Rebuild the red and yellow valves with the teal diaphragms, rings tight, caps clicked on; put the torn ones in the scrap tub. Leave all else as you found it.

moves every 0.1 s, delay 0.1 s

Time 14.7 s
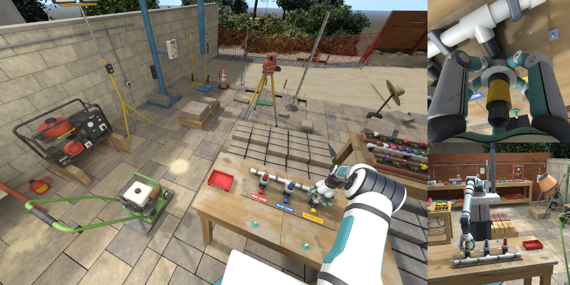C543 R663724365500600500489500401051t500467646i532490645m519527646r480528646l468490646e613596304

R500497499500446500500
R500498499501446500500m486482490r513482490l522507489
R500498499501447500500
R500498499500447499500l523507489
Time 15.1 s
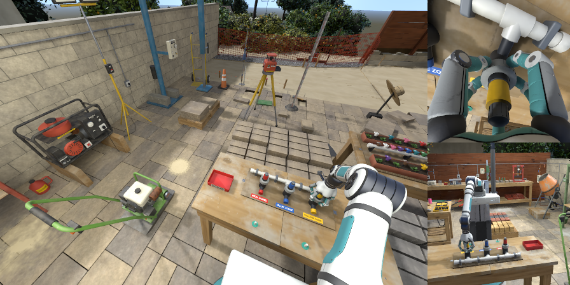C543 R663724365500600500563500422051t500467646i532490645m519527646r480527646l468489646e613596304

R500498499500446499500
R500498499500446500500i479506490m486481489r514481489
R500498499500446500500
R500498499500446500500
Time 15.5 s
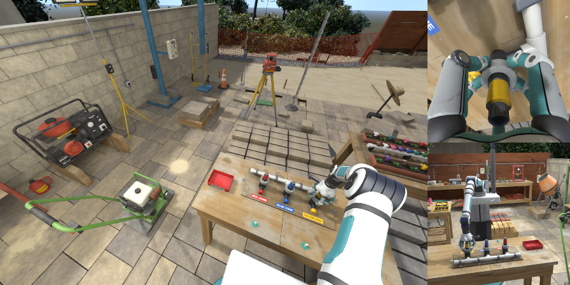C543 R663724365500600500600500491051t500467646i532490645m519527646r480527646l468489646e613596304

R500497499500446500500t500518492l524508488
R500498499500447500500
R500498499500447500500
R500497499500446500500
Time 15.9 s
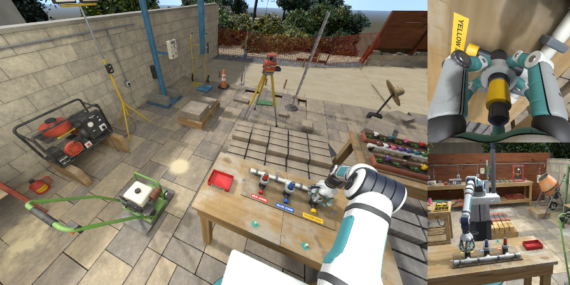C543 R663724365500600500576500565051t500467646i532490645m520527646r480527646l468489646e613596304

R500498499500446500500
R500498499500446500500
R500497499500446500500
R500498499500447500500
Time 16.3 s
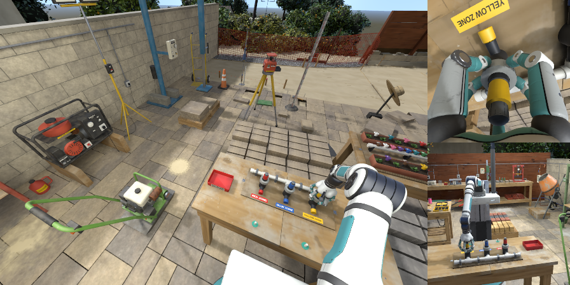C543 R663724365500600500506500600051t500467646i532490645m520527646r480528646l468490646e613596304

R500498499500447500500
R500497499500446500500
R500498499500446500500
R500498499500446500500
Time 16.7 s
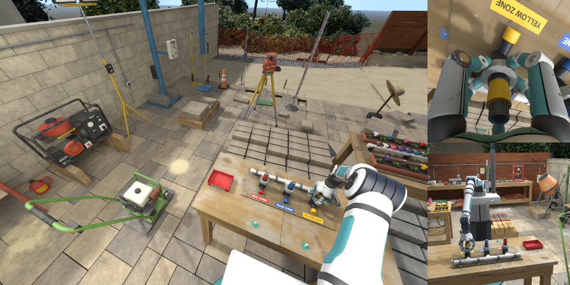C543 R663723365500600500433500574051t500467646i532490645m520527646r480528646l468490646e613596304

R500497499500446500500
R500498499500446500500
R500498499500447500500i478505490m485481488r513480489
R500497499500447500500
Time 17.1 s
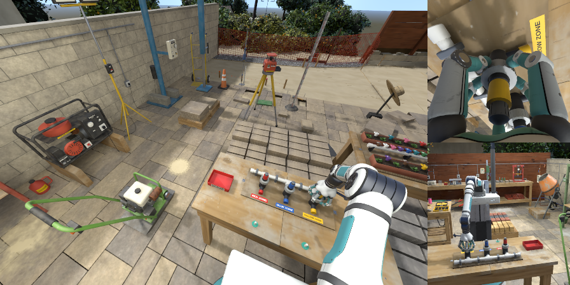C543 R663723365500600500400500504051t500467646i532490645m520527646r480528646l468490646e613596304

R500498499500452500500t500510496i488503495m491489494r507488495l514504494
R500498499500463500500t500501500i499500500m499499500r501499500l502501500
R499498499500477500500t500499500i501500500m501500500r500501500l499500500
R499498499500490500500m501500500
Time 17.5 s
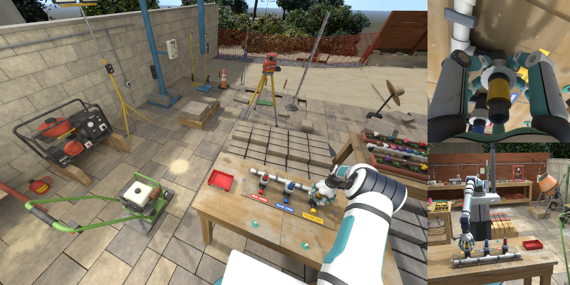C543 R663723365500600500417500445054t500466646i533490646m520529646r479529646l466489646e613596304

Rt500500499i500500499m501500500
Rt500499500i501500500r500501500l500500499
Rt500496500i504498500m502503500r498503500l496499500
Rt500491500i508497501m505507500r495507500l492497500
Rt500493500r496505500
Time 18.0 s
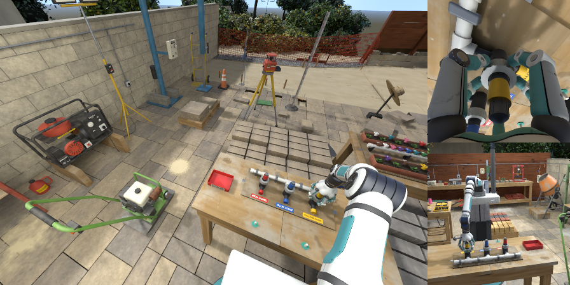C543 R663723365500600500419500441058t500463646i535489646m521530647r478530646l465489646e613596304

Rm503504500l496499500
R500499499500501500500
R500499499500508500500
R500499499500519500500
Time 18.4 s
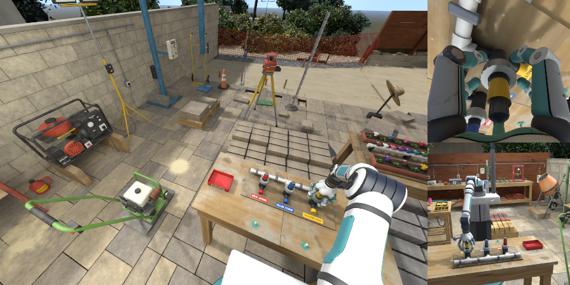C543 R663723365500600500419500441071t500456646i542487647m526536647r475535646l458487646e613596304

R500499499500534500500
R500499499500546500500
R499499499500552500500
R499499499500553500500
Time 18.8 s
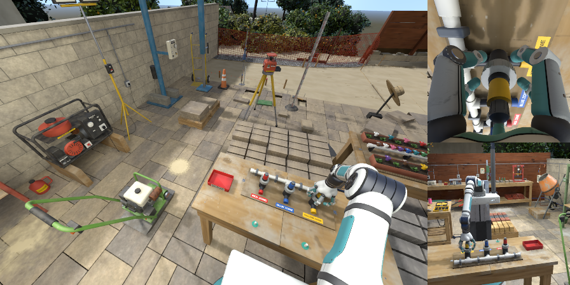C543 R663723365500600499401500484071t500456646i542486647m526536647r474535646l458487646e613596304

R499499499500553500500
R500499499500554500500
R500499499500554500500
R500499499500553500500
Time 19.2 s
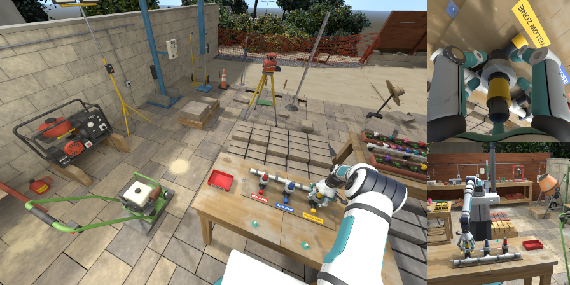C543 R663723365499600500419500559072t500456646i542486647m526536647r474535646l458487646e613596304

R500499499500553500500
R500499499500554500500
R499499499500554500500
R499499499500553500500
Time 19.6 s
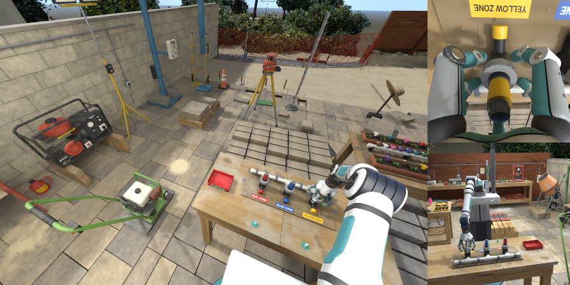C543 R663723365499600500486500599072t500456646i542486647m526536647r474535646l458487646e613596304

R500499499500553500500
R500499499500554500500
R500499499500554500500
R499499499500553500500
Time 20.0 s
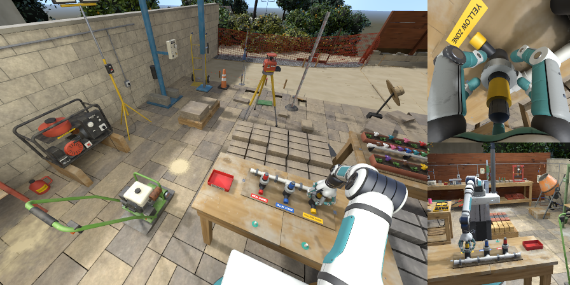C543 R663723365500600500561500579072t500456646i542486647m526536647r474535646l458487646e613596304

R499499499500553500500
R499499499500553500500
R500498499500554500500
R500498499500554500500
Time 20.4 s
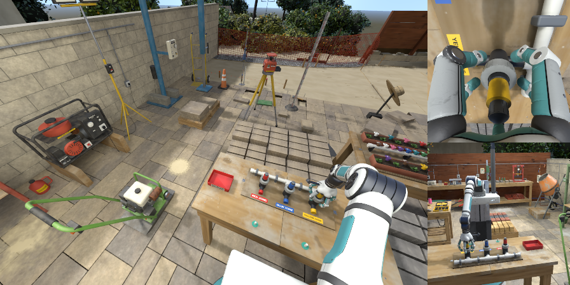C543 R663723365500600500599500512072t500456646i542486647m526536647r474535646l458487646e613596304

R500499499500553500500
R500499499500553500500
R500499499500554500500t500501500i499500500m500499500
R499499499500554499500t500504500i496501500m497496500r502497500l504501500
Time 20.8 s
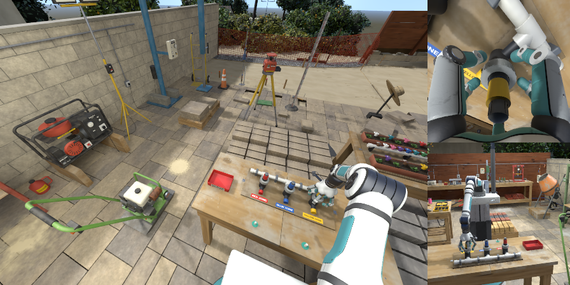C543 R663723365500600500578500437072t500456646i542486647m526536647r474535646l458487646e613596304

R499499499500553499500t500507500i492503500m495493500r504494500l507502500
R499499499501553500500t500504500i495502500m497496500r504495500l509503500
R500499499501553500500t500504500i495502500m497496500l504501500
R500499499500546500500t500504500i496501500m498497500r503496500l504501500
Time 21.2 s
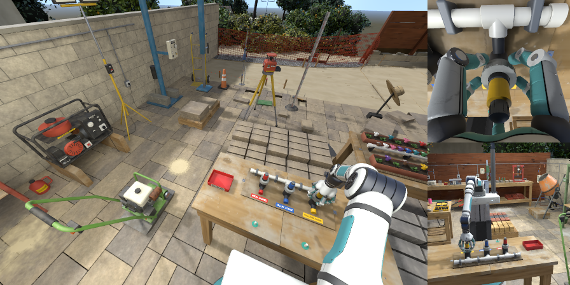C543 R663723365500600500510500400060t500462646i536488647m522531647r477531646l464489646e613596304

R500499499500534500500t500506498i491503497m494492497r505493497l508502497
R500499499500514500500t500519492i473509487m483477487r516477487l527508487
R500499499500492500500t500529484i461513473m475466473r524466474l540512474
R499498499500472500500t500529484i461513473r525467474l539513474
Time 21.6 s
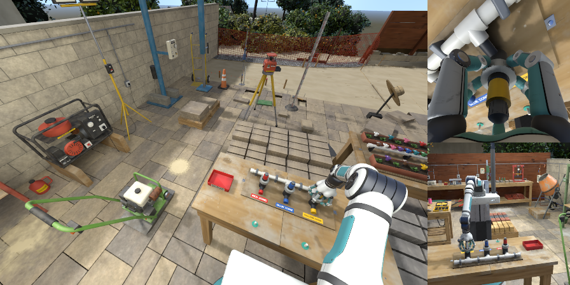C543 R663723365500600500462500408052t500466645i532489646m520527646r480528646l467489646e613596304

R499497499500457500500t500527485i463512475m476468475r525468475l538514475
R499497499500449500500t500527485i462512475m476468475
R499497499500446500500t500528485i462512474m476467474r525468474l539514474
R499497499500446500500t500528484i461513473m475466473r526467473l540514473
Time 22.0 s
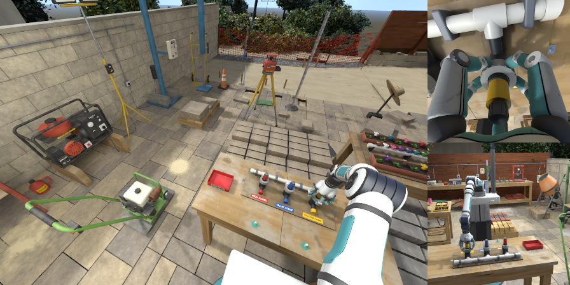C543 R663723365500600500517500401051t500467645i531490645m520527645r480527645l468489645e613596303

R500497498500446500500
R500497498501447500500
R500497498501447500500
R500497499500446500500
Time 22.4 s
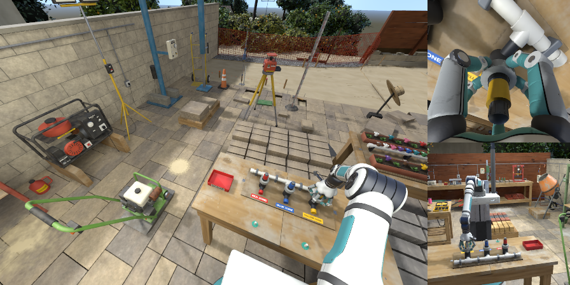C543 R663723365500600500582500443051t500467645i531490645m520526645r480527645l468490645e613595303

R500497499500446500500
R500497499500446500500
R500497499500446500500m474467472
R500497499500446500500
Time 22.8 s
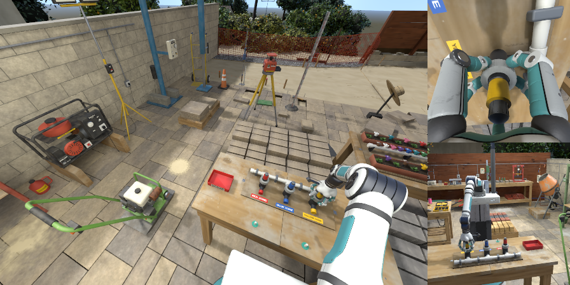C543 R663723365500600500598500519051t500467645i531490645m520526645r480527645l468490645e613596303

R500497499500447500500
R500497499500447500500
R500497499500446500500
R501497499500446500500
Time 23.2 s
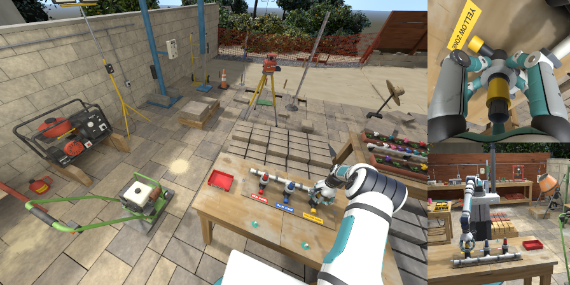C543 R663723365500600500555500584051t500467645i531490645m520527645r480527645l468490645e613596303

R501497499500446500500
R500497499500446500500
R500497499500447500500
R500497499500447500500
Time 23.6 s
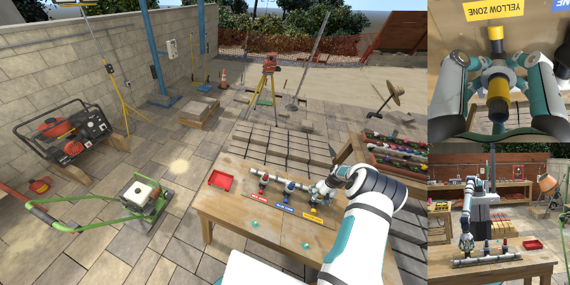C543 R663723365500600500478500598051t500467645i531490645m520527645r480527645l468490645e613595303

R500497499500446500500i460513473m473466472r527467472l540514472
R500497499500446500500
R500497499500446500500
R500497499500446500500
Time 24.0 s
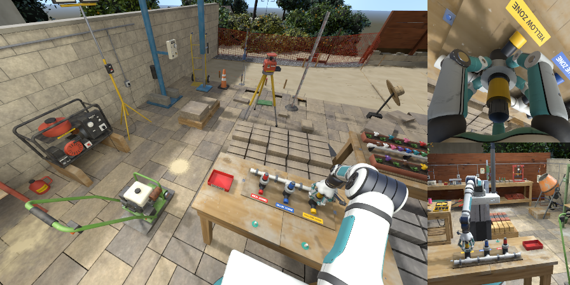C543 R663723365500600500415500553051t500467645i531490645m520527645r480527645l468490645e613595303

R500497499500447500500
R500497499500447500500
R499497499500451500500t500518492i474508486m482478486r518478486l527510486
R499497499500462500500t500503499i495502499m497496499r504496499l505502499
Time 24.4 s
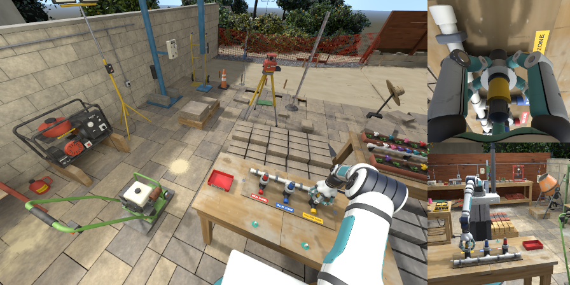C543 R663723365500600500403500476051t500468645i531490645m520527645r480527645l468490645e613596303

R499497499500475500500t500499500i500500501m500500501r500500501l500500501
Ri500500499m500500499r500501500l500500499
R499499499500497500500t500500499i500500499m500500499r500500499l500500499
Rt500500499i500500499m500500499r500500499l500500499
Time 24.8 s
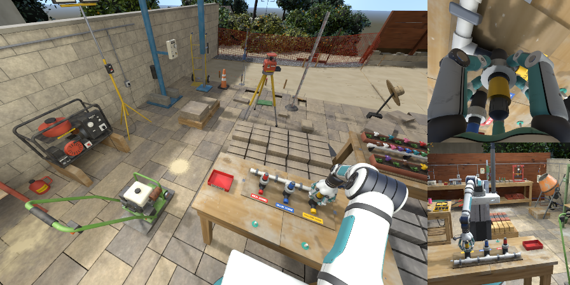C543 R663722365500600499420499440055t500465645i533489646m521528647r478529647l466489646e613595303

Rt500497500i503499500m502502500r498503500l497500500
Rt500492501i508497500m504507500r496506500l493498500
Rt500491501i508497500m504507500l492498500
Rt500495501m503505500r498504500l495498500
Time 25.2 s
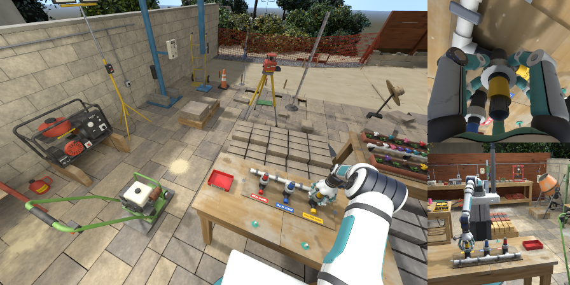C543 R663722365500600499420499440062t500462645i536488646m523531646r477532646l463488646e613595304

Ri502499501l498499501
Rt500500501r500501501
hold
hold
R499498499501510499500
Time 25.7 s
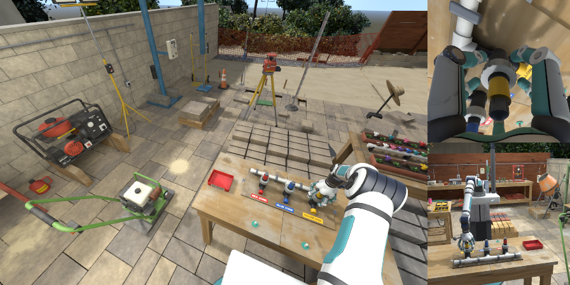C543 R663722365500600499420499440072t500456647i542486647m526536646r474536647l458486647e613595304

R499498499501522499500
R499499499500535500500
R500500498500546501500
R500499499500552500500
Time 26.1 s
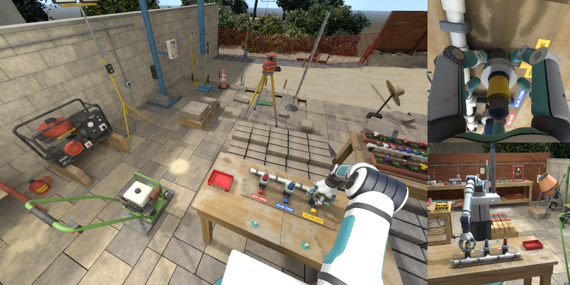C543 R663722365500600500403500475072t500456647i542486647m526536646r474536647l458486647e613595304

R500499499500553500500
R499499499500553500500
R499499499500553500500
R500499499500553500500
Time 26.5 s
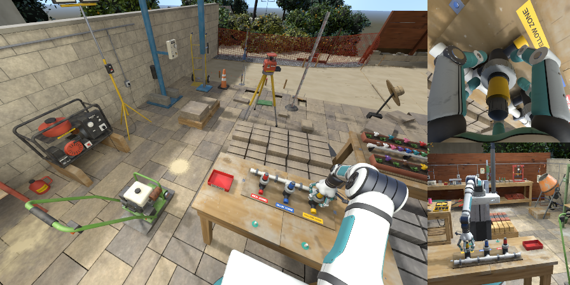C543 R663722365500600500414500551072t500456647i542486647m526536646r474536647l458486647e613595303

R500499499500553500500
R500499499500553500500
R499499499500553500500
R499499499500554500500
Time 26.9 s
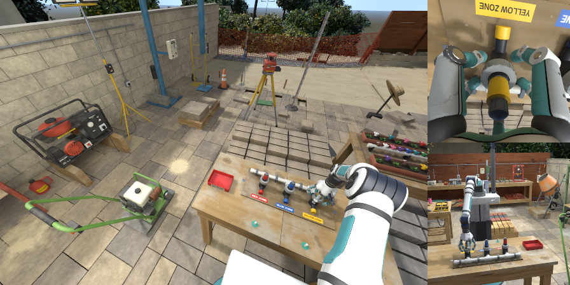C543 R663722365500600500476500597072t500456647i542486647m526536646r474536647l458486647e613595304

R500499499500554500500
R500499499501553500500
R500499499501553500500
R500498499500553500500
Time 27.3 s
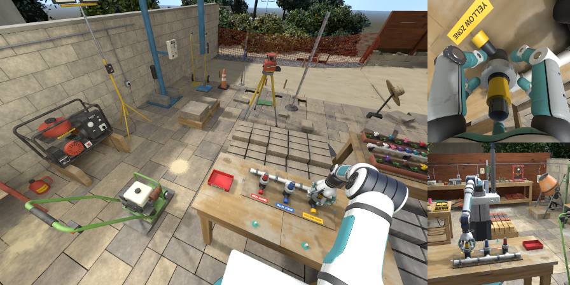C543 R663722365500600500553500585072t500456647i542486647m526536646r474536647l458486647e613595303

R499499499500553500500
R499499499500553500500
R500499499500553500500
R500499499500553500500
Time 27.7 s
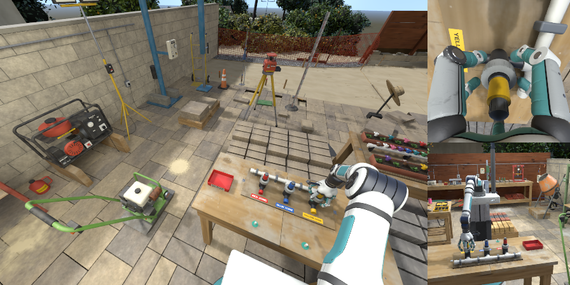C543 R663722365500600500597500522072t500456647i542486647m526536646r474536647l458486647e613595303

R500499499501553500500
R500499499501553500500t500502500i498501500m500499501r501498500l502501500
R499499498500553500500t500505500i495502500m498497501r503495500l505502500
R499499498500553500500t500505500i495502500m495494500
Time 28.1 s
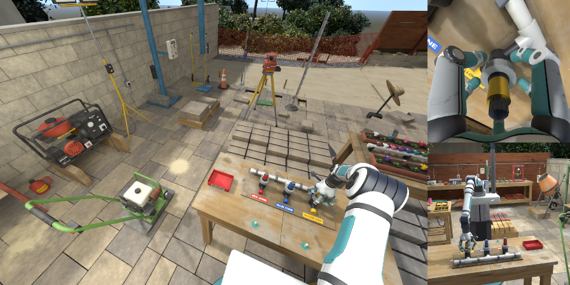C543 R663722365500600500584500446070t500457647i541487647m526536647r475535647l459487647e613595303

R499499499500553500500t500505500i495502500m497496500r503495500l505501500
R500499499500552500500t500505500i495502500m497496500r503495500l505501500
R500499499500543500500t500505500i495502500m497496500r503496500l505501500
R500499499500531500500t500508497i489504496m493490496r507491496l511504496
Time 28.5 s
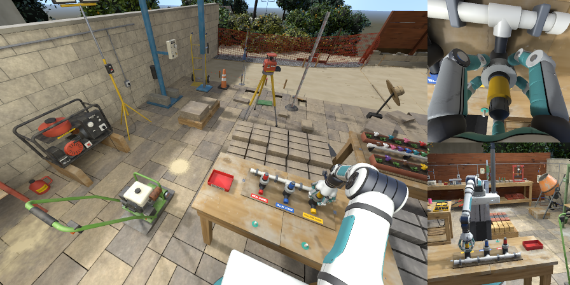C543 R663722365500600500523500403057t500464647i535489647m522530647r479529647l465488647e613595303

R499499499500510500500t500519492i473509487m484477488r517478487l526509488
R499499499500488500500t500526487i465512479m479471480r522470479l534511480
R500498499500468500500t500524488i467511481m481473482r520473481l531510482
R500497499500455500500t500521490i470510484m483475485r518475484l528509485
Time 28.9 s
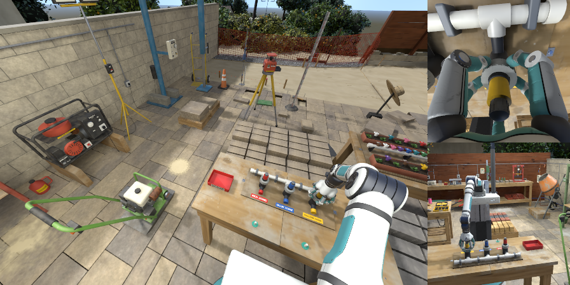C543 R663723365500600500520500402051t500467646i532489646m519528646r481526646l469490646e613595303

R500497499500449500500t500520491i471510485m484476486r517476485l526509486
R500497499501447500500
R500497499501446500500r517477485
R500497499500447500500i472510485
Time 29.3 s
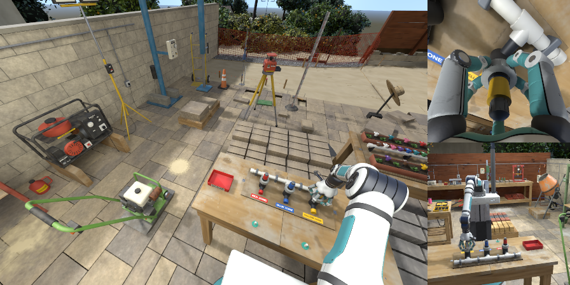C543 R663722365500600500582500443051t500467646i532489646m519528646r480526646l469489646e613595303

R499497499500447500500
R499497499500447500500
R499497499500447500500
R499497499500446500500
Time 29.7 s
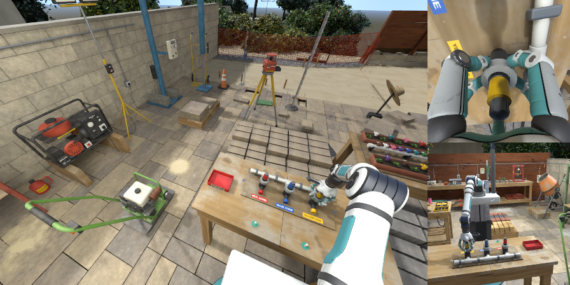C543 R663722365500600500598500518051t500467646i533490646m519528646r480527646l469490646e613595303

R499497499500446500500t500519491m485476486
R499497499500447500500
R499497499500447500500
R499497499500447500500
